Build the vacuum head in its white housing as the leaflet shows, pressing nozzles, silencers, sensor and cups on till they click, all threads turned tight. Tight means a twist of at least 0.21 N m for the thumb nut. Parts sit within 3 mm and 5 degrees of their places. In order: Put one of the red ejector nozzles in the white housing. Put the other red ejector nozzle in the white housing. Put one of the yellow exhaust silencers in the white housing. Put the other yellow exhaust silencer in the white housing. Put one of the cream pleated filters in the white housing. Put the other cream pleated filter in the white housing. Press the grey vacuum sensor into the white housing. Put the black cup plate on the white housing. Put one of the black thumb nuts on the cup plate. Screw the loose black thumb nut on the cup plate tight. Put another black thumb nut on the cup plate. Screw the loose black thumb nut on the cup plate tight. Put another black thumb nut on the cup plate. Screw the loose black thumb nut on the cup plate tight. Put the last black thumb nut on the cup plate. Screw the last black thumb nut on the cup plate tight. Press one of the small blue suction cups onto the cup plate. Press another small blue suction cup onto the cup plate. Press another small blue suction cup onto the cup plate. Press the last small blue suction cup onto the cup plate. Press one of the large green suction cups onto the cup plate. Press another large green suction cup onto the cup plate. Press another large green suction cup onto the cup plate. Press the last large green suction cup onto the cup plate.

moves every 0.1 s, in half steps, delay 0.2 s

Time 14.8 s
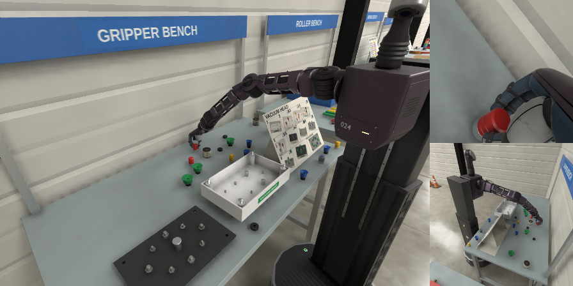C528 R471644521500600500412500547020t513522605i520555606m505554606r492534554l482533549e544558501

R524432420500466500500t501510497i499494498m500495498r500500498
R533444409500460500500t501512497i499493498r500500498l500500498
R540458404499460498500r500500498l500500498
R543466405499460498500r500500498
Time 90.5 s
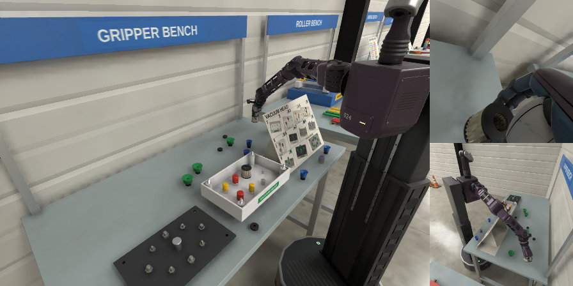C528 R562635599500600500493500600037t513513605i520562605m506562605r492535548l482534543e604550542

R446468421499458499500
R447468419499460499500
R447468419500460500500
R447468419500460500500e491478497
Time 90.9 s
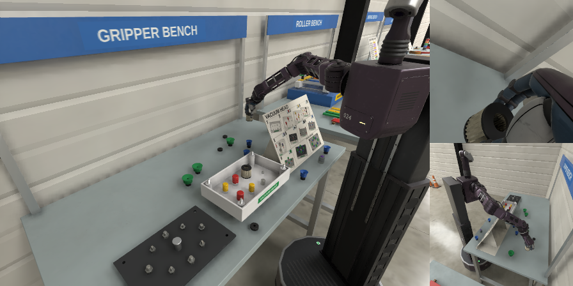C528 R551627584500600501465500594037t513513605i520562605m506562605r491536547l482535543e613545543

R446468421499460499500e487484499
R446470421497462500500e487492499
R443468421499462501500e487496499
R446470421500460500500e487500499
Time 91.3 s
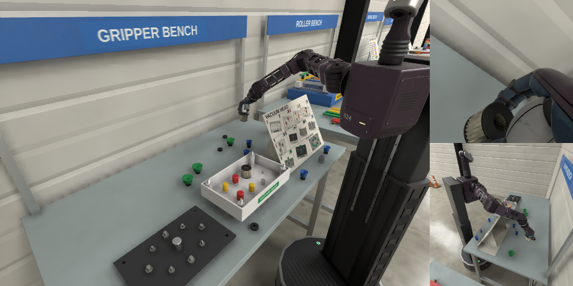C528 R540620568500600501440500580037t513513605i520562605m506562605r491536547l482535543e613542543

R446468421500460500500
R447466422500462500500
R447468422499462499500
R446468421497460500500
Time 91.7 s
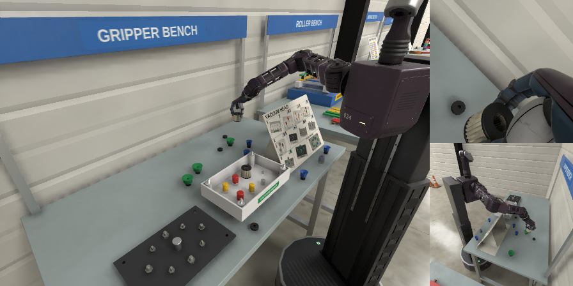C528 R528614552500600501421499561037t513513605i520562605m506562605r491536547l482535543e610542542

R446468421499462501500
R446468421500462500500
R447468422500462500500
R446468424499462501500
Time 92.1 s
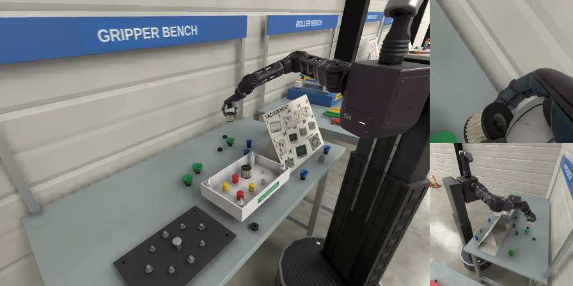C528 R517607536500600500407500536037t513513605i520562605m506562605r491536547l482535543e604543542

R449468423499462501500
R454472432500466500500
R462476442500470500500
R475484462500480500500
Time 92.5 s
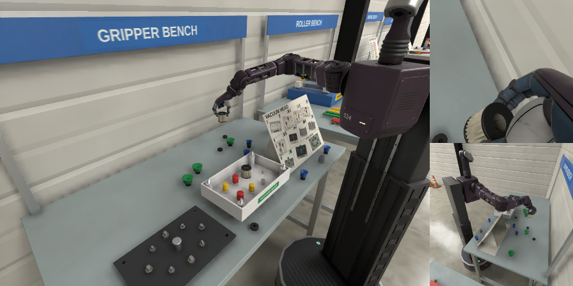C528 R506601520500600500400500510037t513513605i520562605m506562605r491536547l482535543e594546539

R490492482
hold
hold
hold
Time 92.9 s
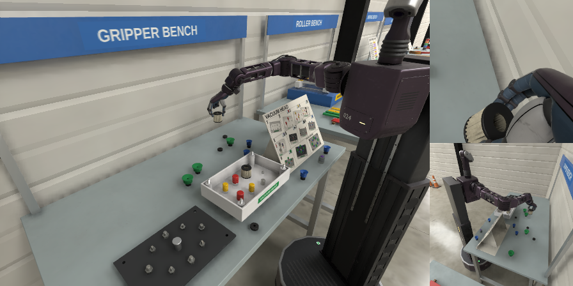C528 R502598514500600500400500498037t513513605i520562605m506562605r491536547l482535543e588547537

hold
R501500499
R501502501
R501502501
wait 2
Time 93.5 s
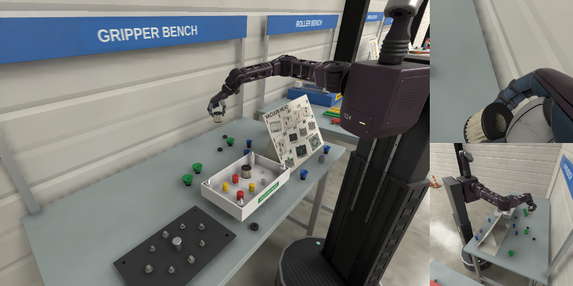C528 R502598514500600500400500498037t513513605i520562605m506562605r491536547l482535543e588547537

B500501499
B502506496
B505515492
B508524488
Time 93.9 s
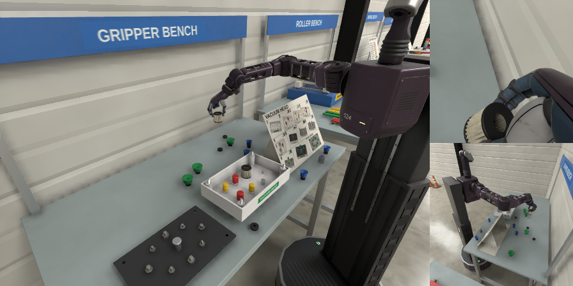C528 R502599515500600500400500499037t513513605i520562605m506562605r491536547l482535543e588547537

B511532483
B514539478
B517546474
B519552472
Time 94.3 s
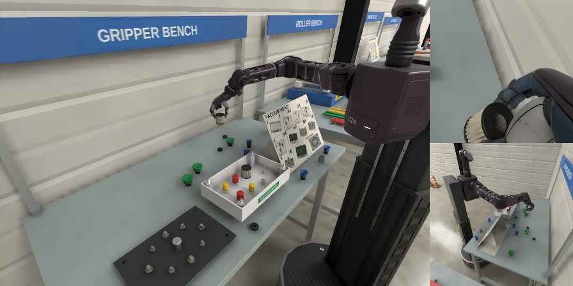C528 R505598508500600500400500503037t513513605i520562605m506562605r491536547l482535543e592547529

B521557469
B522560467
B523562466
B524564465
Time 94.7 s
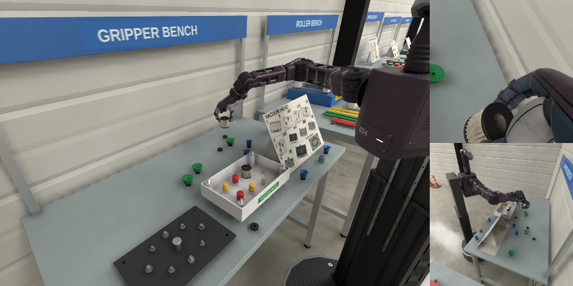C528 R510598496500600500401500512037t513513605i520562605m506562605r491536547l482535543e598547510

B524564464
B523563465
B523561466
B521557468
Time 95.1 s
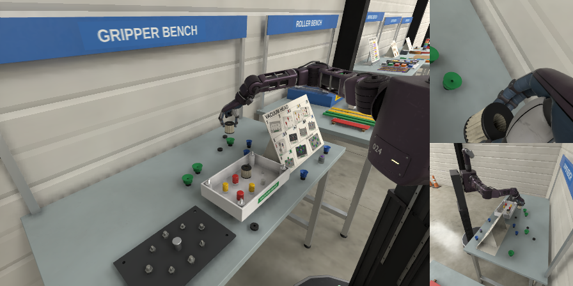C528 R515598480500600500403500522037t513513605i520562605m506562605r491536547l482535543e604547485

B519553470
B517548474
B515541477
B512534481
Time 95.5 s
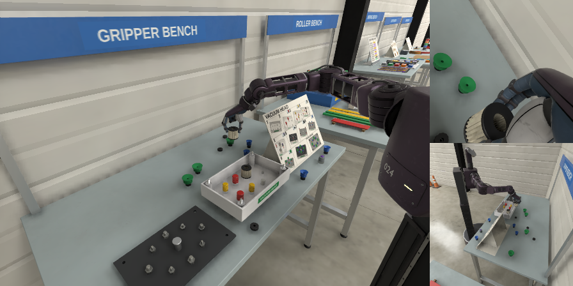C528 R518599466500600500405500532037t513513605i520562605m506562605r491536547l482535543e607547462

B509526486
B506517491
B503509495
hold
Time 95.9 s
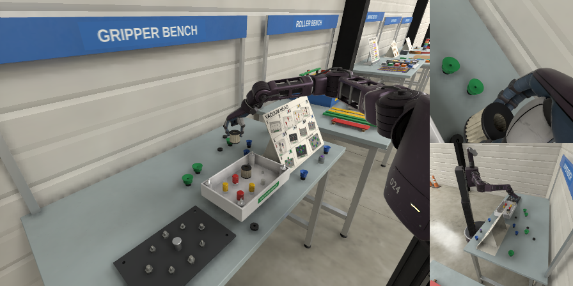C528 R519598458500600500407500537037t513513605i520562605m506562605r491536547l482535543e608547446

hold
hold
hold
R501498492
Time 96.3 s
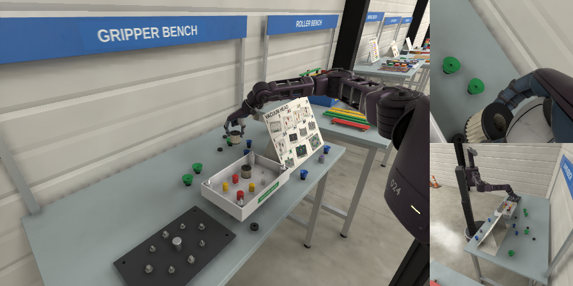C528 R519599458500600500407500537037t513513605i520562605m506562605r491536547l482535543e608547445

R515506484500494500500
R530516471500488500500
R547526456500480500500
R557532445500476500500
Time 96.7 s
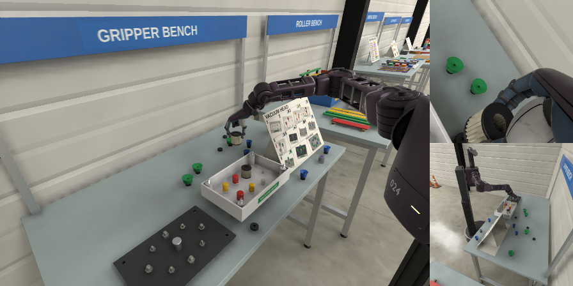C528 R522600455500600500406500533037t513513605i520562605m506562605r491536547l482535543e611547445

R564534439500472500500
R565536435500472500500
R565536437500472500500
R561534440498472499500
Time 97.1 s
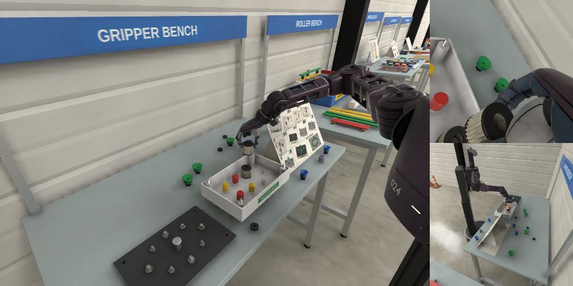C528 R533606445500600501402500518037t513513605i520562605m506562605r491536547l482535543e619544444

R552528449498476499500
R539522459498484499500
R519512477500492500500
R506506489
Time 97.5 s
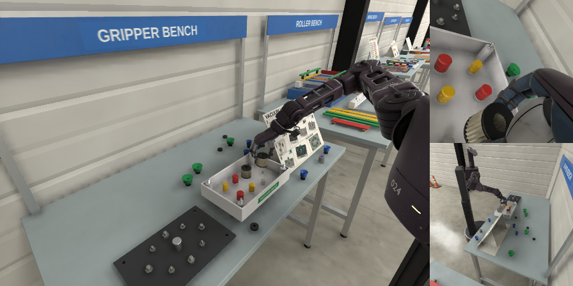C528 R544613434499600500400499500037t513512605i520562605m506562605r491536547l482535543e627540442

R500502496499498497500
hold
hold
hold
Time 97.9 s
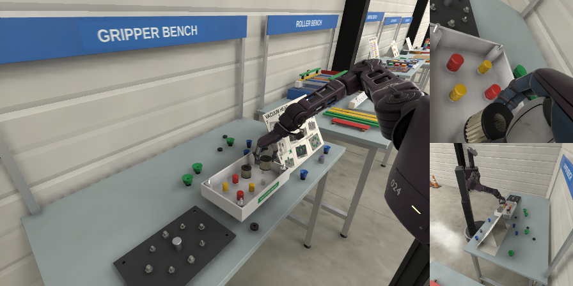C528 R546614432500600500400500497037t513513605i520562605m506562605r491536547l482535543e628539442

hold
R497528497
R493556497
R494566498
R497558497502500501500
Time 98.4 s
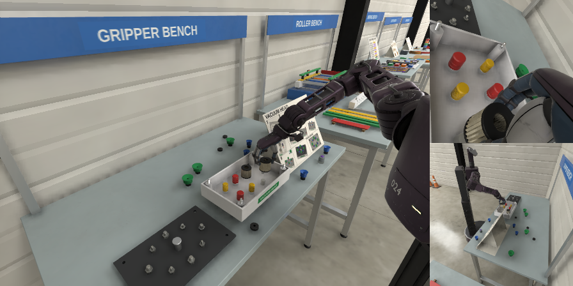C528 R546620432500600500400500497037t513513605i520562605m506562605r491536547l482535543e625541443

R500540496
R501522498
R501512498
R499510497
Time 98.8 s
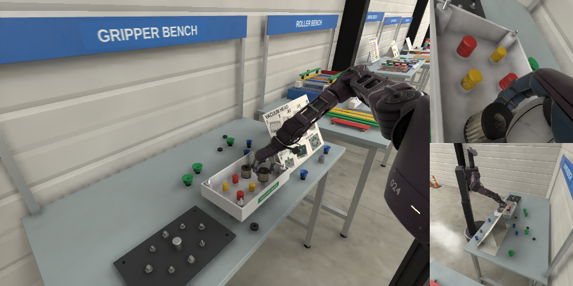C528 R545629432500600500400500497037t513512605i520562605m506562605r491536547l482535543e621545444

R499506497
hold
R501500498
hold
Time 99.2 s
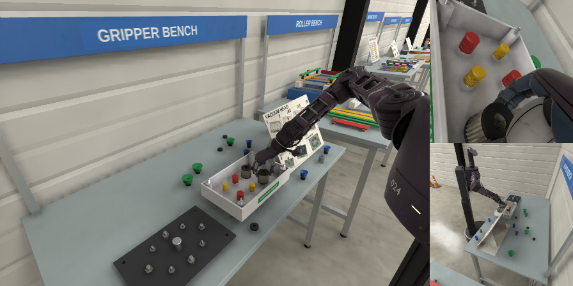C528 R545630432500600500400500497037t513512605i520562605m506562605r491536547l482535543e620545444

hold
R499508497
R499518497
R499520497
R499516497
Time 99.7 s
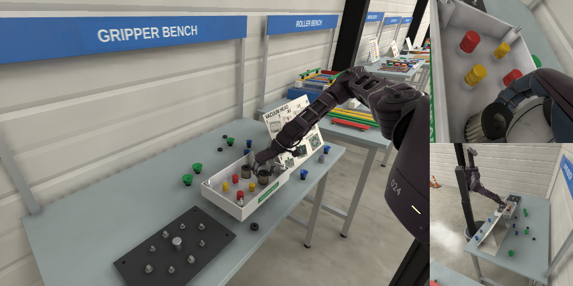C528 R545631432500600500400500497037t513512605i520562605m506562605r491536547l482535543e620546444

R499510497
hold
R501502498
hold
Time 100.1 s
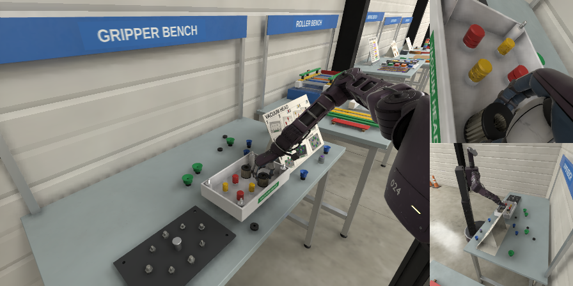C528 R545634432500600500400500497037t513512605i520562605m506562605r491536547l482535543e618547444

hold
R499500497t501512499i500494499m499494499
Rt500504500i500498500m500498500
R499498497t500499500i500501500m500501500
R501492498t500497500i500504500m501503500
R503472499500502500500t500495500i500505500m500505500
R509452499500506500500t500492500i500510500m500510500r500500501l500500501e538484495
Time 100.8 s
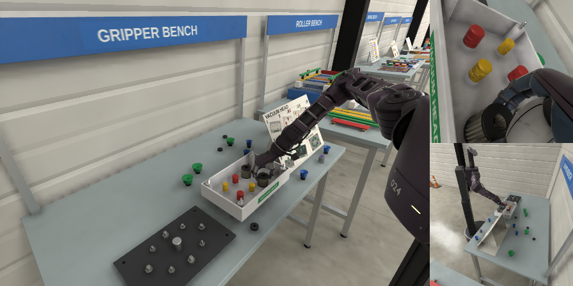C528 R545634432500600500400500497040t513511605i520563606m505564606r491536547l482535543e618547444

R528446506500520500500t500496500i500508500m500508500r500498505l500498505
R545454511500532500500i500505500r500499504
R556470517500540500500t500501500l500499502
R557480519500540500500r500500502l501500501
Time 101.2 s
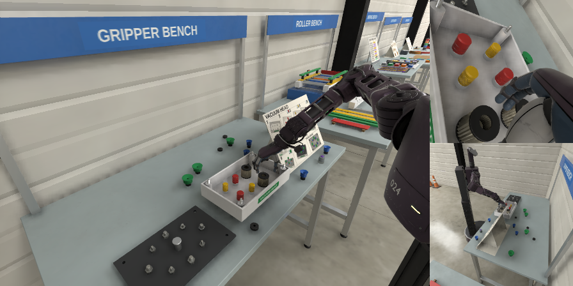C528 R549625433500600500400500507055t513505605i520572606m506573606r491534550l482534546e625544443

R556488521500540500500l501500501
R553492524500542500500
R551498530500542500500r500500502l500500501
R551504534501540498500l500500502
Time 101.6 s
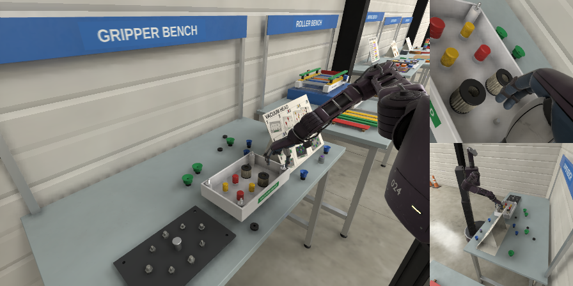C528 R561621438500600500406500535055t513506605i520573606m506573606r491534553l482533548e638542438

R552508539501540498500r500500502
R550510538500542500500e536514477
R552512539500542500500e536514477
R552512537500540500500e532514478
